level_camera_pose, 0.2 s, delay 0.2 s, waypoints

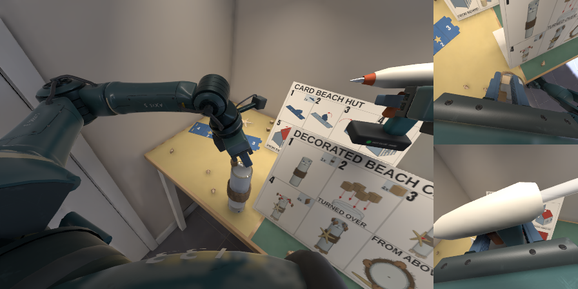R 362 173 306, 17 43 89, 98 0 -19, 55. L 77 344 312, 41 91 8, 20 -1 -98, 22. Base. Camera 565, 0 69 73, 100 0 0
R591543327517543589598500481055 L519586328541591508520499402022 B500500500

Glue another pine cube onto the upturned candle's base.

R591543327517543589598500481052 L517571333542589517536501407031
